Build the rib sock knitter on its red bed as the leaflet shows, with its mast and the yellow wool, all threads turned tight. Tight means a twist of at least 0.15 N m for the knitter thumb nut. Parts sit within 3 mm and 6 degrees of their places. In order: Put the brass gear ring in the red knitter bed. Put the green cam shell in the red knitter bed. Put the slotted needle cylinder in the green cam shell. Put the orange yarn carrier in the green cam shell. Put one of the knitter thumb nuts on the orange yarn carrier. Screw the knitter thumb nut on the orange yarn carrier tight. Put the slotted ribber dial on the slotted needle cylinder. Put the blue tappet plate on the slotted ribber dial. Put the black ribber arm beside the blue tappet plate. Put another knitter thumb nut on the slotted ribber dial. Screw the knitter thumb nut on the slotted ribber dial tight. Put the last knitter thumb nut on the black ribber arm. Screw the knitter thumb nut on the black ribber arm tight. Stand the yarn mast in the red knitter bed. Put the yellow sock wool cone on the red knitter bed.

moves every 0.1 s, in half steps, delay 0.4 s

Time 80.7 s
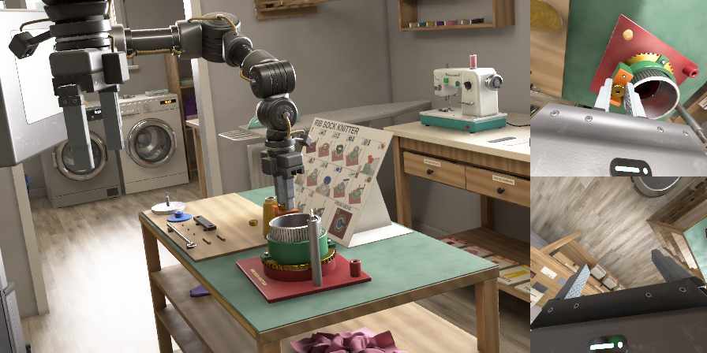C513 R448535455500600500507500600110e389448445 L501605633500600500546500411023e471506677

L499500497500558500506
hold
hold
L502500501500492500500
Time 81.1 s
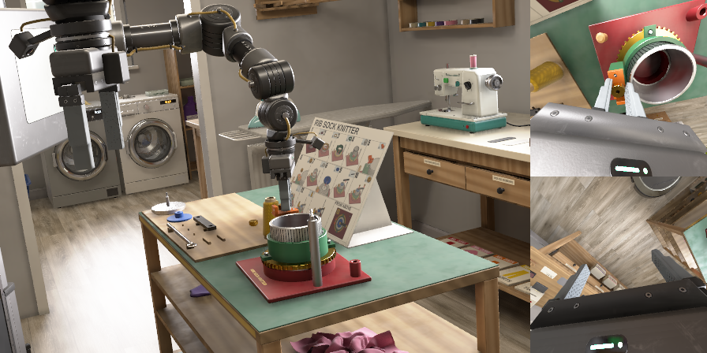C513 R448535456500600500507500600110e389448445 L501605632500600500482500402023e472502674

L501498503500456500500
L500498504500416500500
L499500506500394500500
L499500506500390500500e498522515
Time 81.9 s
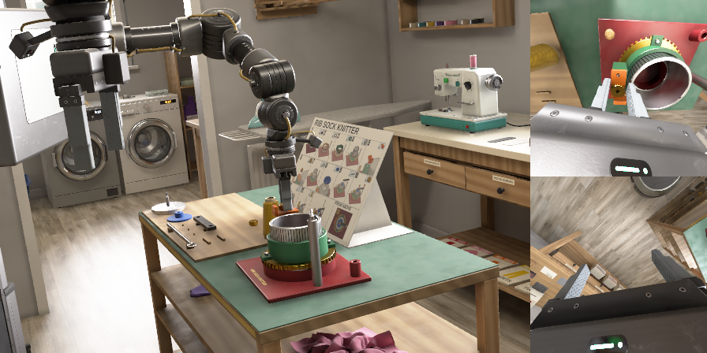C513 R448535455500600500507500600110e389448445 L501605633500600500522500402029e471504675

L499498502500434500500
hold
L498502499500496500500
L500502500500500500500
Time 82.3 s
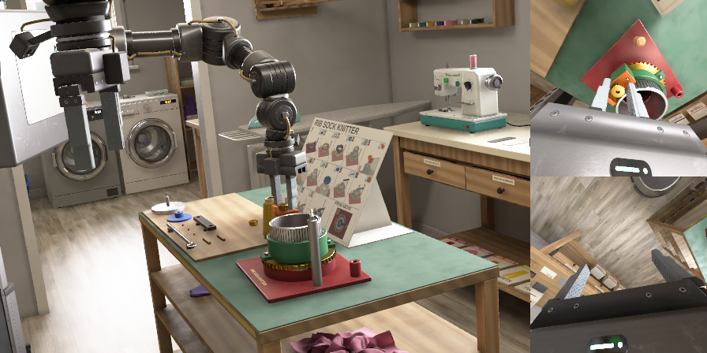C513 R448535456500600500507500600110e389448445 L501605634500600500585500447029e470508678

hold
L499502497500508500500
L501502498500544500500
L502502497500584500500
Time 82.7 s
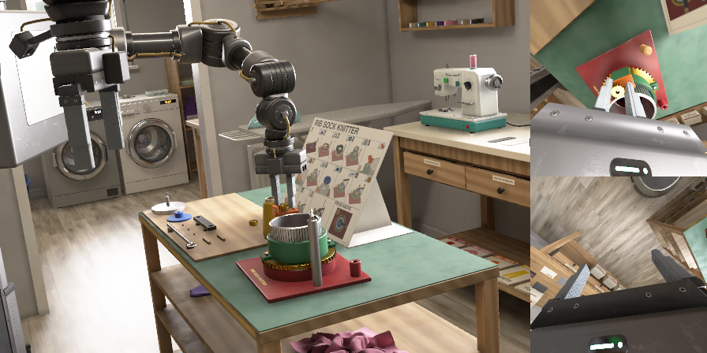C513 R448535456500600500507500600110e388448445 L501605634500600500594500465022e470509679

L503502495500606500500
L503502495500612500500
L501502494500612500500e509472482
L500502496500612500500
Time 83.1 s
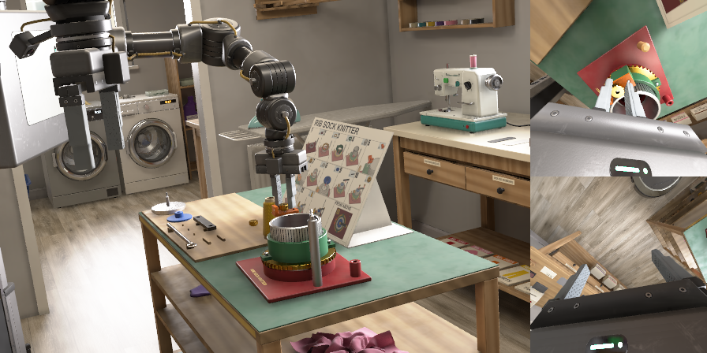C513 R448535456500600500507500600110e388448445 L501605634500600500585500447022e470509679

L499502495500612500500
L498502496502604501510
L498502499502566501507
L497502501500526500500
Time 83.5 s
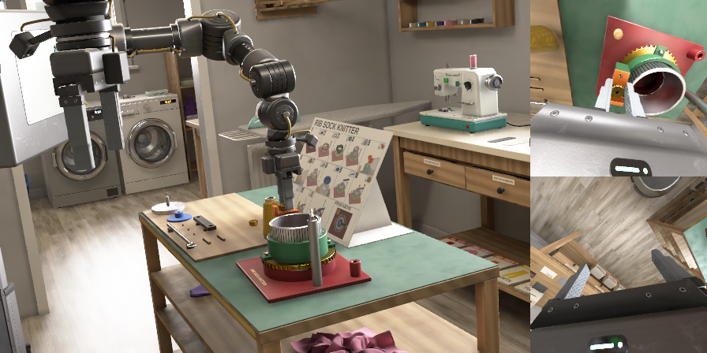C513 R448535456500600500507500600110e389448445 L502605633500600500523500403022e471505676

hold
L502500501500492500500
L502498504500456500500
L501498503500416500500
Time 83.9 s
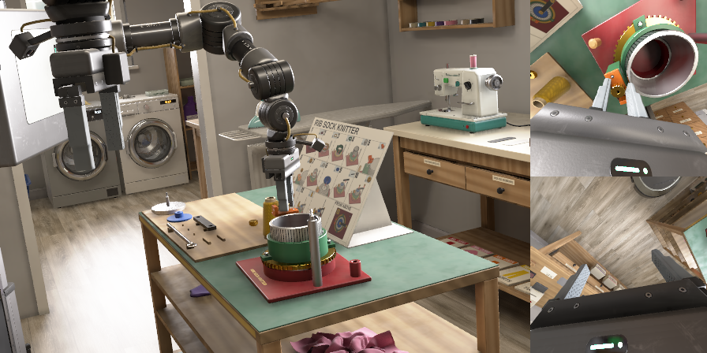C513 R448535455500600500507500600110e389448445 L501605632500600501465500406032e472501673

L499498506500394500500
L499500506500390500500e499518513
L499500506500390500500
L497500505500390500500
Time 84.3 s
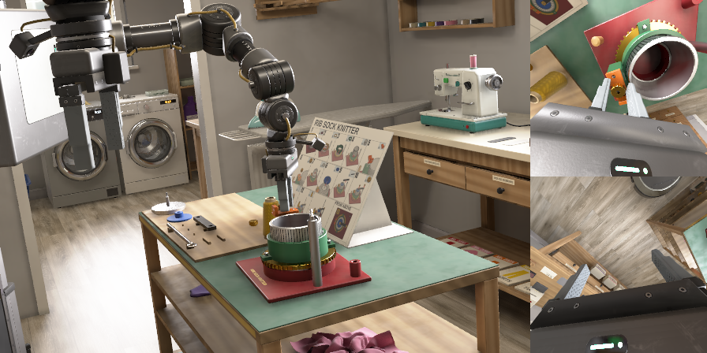C513 R448535455500600500507500600110e389448445 L501605632500600500484500401029e472501673

L497500505500388500500
L496500502500396500471
L496500502500432500500
L497500501
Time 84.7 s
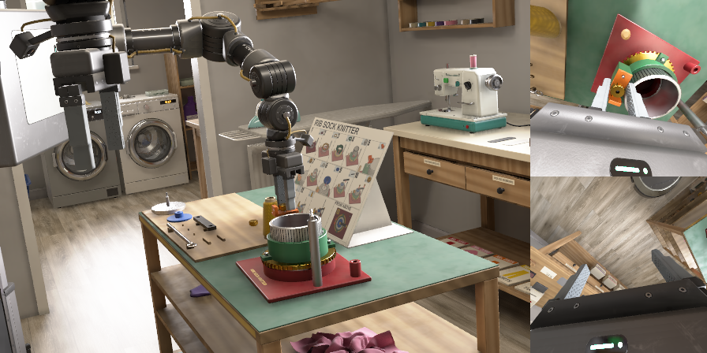C513 R448535456500600500507500600110e389448445 L501605633500600500558500418029e471506677

hold
L500500500500508500500
L503500499500544500500e506486490
L504502498500584500500
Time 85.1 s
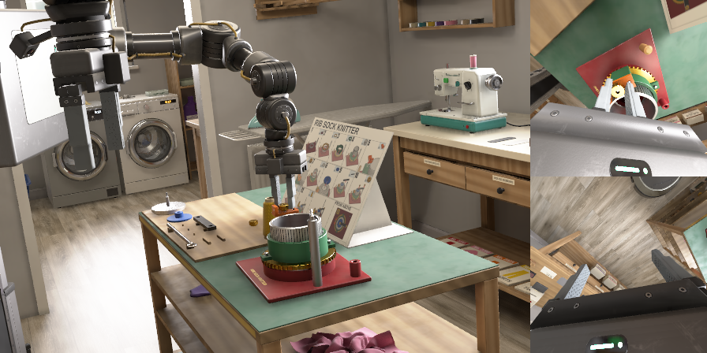C513 R448535456500600500507500600110e389448445 L500605634500600500594500465022e470510680

L505502496500606500500
L503502495500610500500
L503502495500610500500
L500502496500610500500e506474483
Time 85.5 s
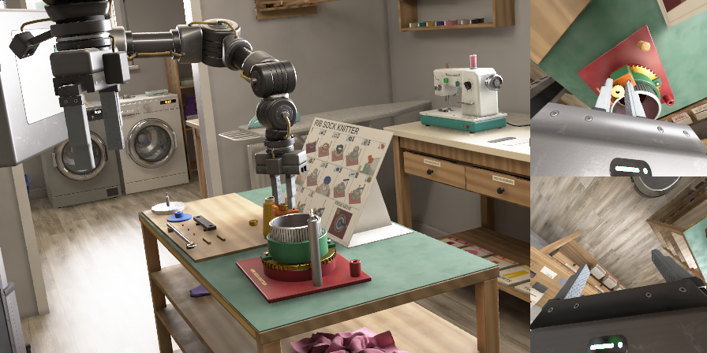C513 R448535456500600500507500600110e389448445 L501605634500600500585500447022e470509679

L500502496500610500500
L499502495500606500500
L499502497500568500500
L500502500500528500500
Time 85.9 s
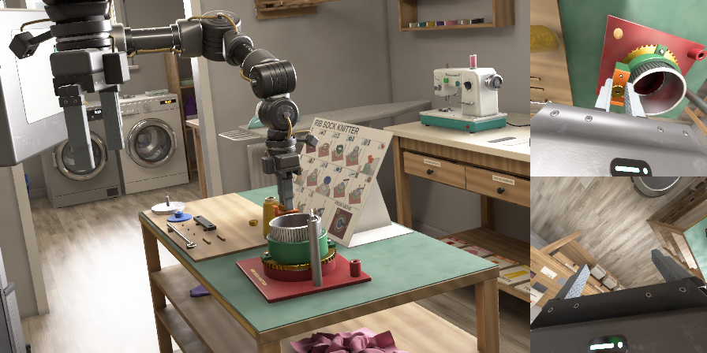C513 R448535456500600500507500600110e389448445 L501605633499600500524500403022e471505676

hold
hold
L499502502500498500510
L499502502500498500507
